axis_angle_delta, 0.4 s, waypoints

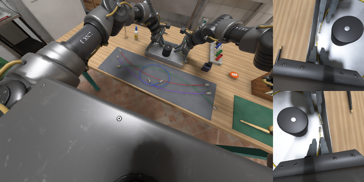R 757 -28 22, 33 45 -83, 94 -3 35, 14. L 773 81 23, 23 -50 -83, -92 15 -35, 14. Base. Camera 109 24 486, 42 17 -89, 38 -92 0

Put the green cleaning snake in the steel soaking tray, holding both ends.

right position: -0.3 -0.1 0.5; rotation: -0.35 -0.45 0.82 25.4; gripper: 1.4
left position: -0.3 0.2 0.5; rotation: 0.26 -0.52 -0.81 25.3; gripper: 1.4
base: 0.0 0.0 0.0
